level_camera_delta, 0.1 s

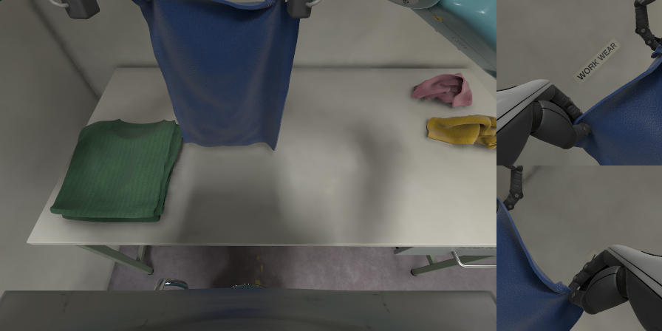R 56 152 418, -18 81 55, -27 -58 77, 0, tips 15 42 123, 21 54 125, 4 52 123. L -159 152 418, 19 81 55, -28 58 -76, 0, tips 16 -44 122, 18 -56 124, 4 -54 124. Base. Head 0 57. Camera 1423, 0 84 54, 100 0 0

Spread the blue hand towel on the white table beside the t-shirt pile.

R506503532501501501501t504527487i498481491m500494497 L504504532501499500500t503477488i501518492m500506497 B500500500
